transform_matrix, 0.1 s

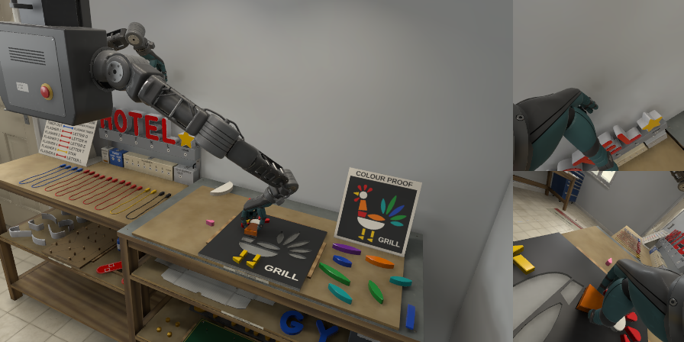R 268 -580 48, 0 0 -100, -17 99 0, 20, tips 14 23 124, 14 70 125, 7 45 63, -10 43 56. L 540 61 481, 0 0 -100, -100 0 0, 96, tips 15 12 123, 21 -106 124, 4 -106 125, -13 -107 122. Base. Camera -759 -1003 737, 85 35 -38, 41 -91 7
right matrix: -0.985 -0.171 -0.002 0.268 -0.171 0.985 0.003 -0.580 0.002 0.003 -1.000 0.048; gripper: 0.020; thumb: 0.014 0.023 0.124; index: 0.014 0.070 0.125; middle: 0.007 0.045 0.063; ring: -0.010 0.043 0.056
left matrix: 0.000 -1.000 0.000 0.540 -1.000 0.000 0.000 0.061 0.000 0.000 -1.000 0.481; gripper: 0.096; thumb: 0.015 0.012 0.123; index: 0.021 -0.106 0.124; middle: 0.004 -0.106 0.125; ring: -0.013 -0.107 0.122
base: 0.000 0.000 0.000

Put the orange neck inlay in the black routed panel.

right matrix: -0.986 -0.167 -0.008 0.268 -0.167 0.986 0.001 -0.579 0.008 0.003 -1.000 0.044; gripper: 0.005; thumb: 0.015 0.039 0.120; index: 0.017 0.055 0.122; middle: 0.007 0.044 0.064
left matrix: 0.000 -1.000 0.000 0.541 -1.000 0.000 0.000 0.061 0.000 0.000 -1.000 0.481
